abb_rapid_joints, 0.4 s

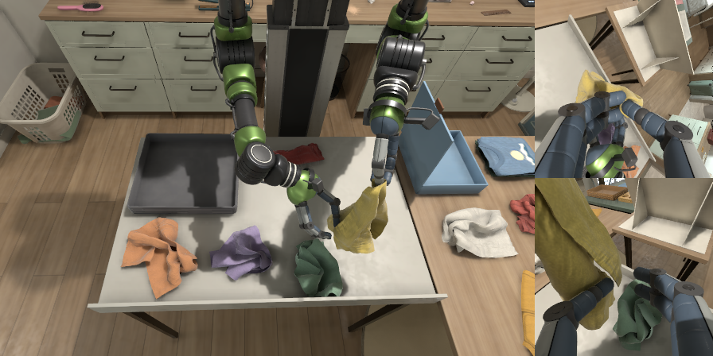R joints -8 -5 94 67 -75 25, 536 3 210, 68 53 -50, 62 -79 0, 24, tips 0 -21 146, 12 20 147, -12 20 147. L joints -25 -14 134 -5 -45 164, 508 72 379, 64 -1 -77, 64 -54 55, 0, tips 0 6 142, 12 -6 144, -12 -6 145. Torso joints 801. Base. Camera 828 -177 868, -55 5 -83, 4 100 3
T_ROB_R: MoveAbsJ [-8.0,-4.6,93.7,66.9,-74.9,25.4], vmax, fine, tool0;
T_ROB_R: g_MoveTo 24.1;
T_ROB_R: Set_thumb [0.0,-21.0,145.7];
T_ROB_R: Set_index [11.5,20.2,146.6];
T_ROB_R: Set_middle [-11.5,20.0,146.6];
T_ROB_L: MoveAbsJ [-24.9,-13.7,134.4,-5.4,-44.5,164.2], vmax, fine, tool0;
T_ROB_L: g_MoveTo 0.0;
T_ROB_L: Set_thumb [0.0,6.2,142.4];
T_ROB_L: Set_index [11.5,-5.8,144.4];
T_ROB_L: Set_middle [-11.5,-6.2,144.6];
Set_torso [800.5];
Set_base [0.0,0.0,0.0];

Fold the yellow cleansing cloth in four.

T_ROB_R: MoveAbsJ [-8.5,-4.2,93.5,66.8,-74.5,25.8], vmax, fine, tool0;
T_ROB_R: g_MoveTo 24.0;
T_ROB_R: Set_thumb [0.0,-21.0,145.8];
T_ROB_R: Set_index [11.5,20.1,146.2];
T_ROB_R: Set_middle [-11.5,20.4,146.7];
T_ROB_L: Set_thumb [0.0,-1.2,139.1];
T_ROB_L: Set_index [11.5,-0.4,142.1];
T_ROB_L: Set_middle [-11.5,0.6,141.6];
Set_base [-0.2,0.0,0.0];
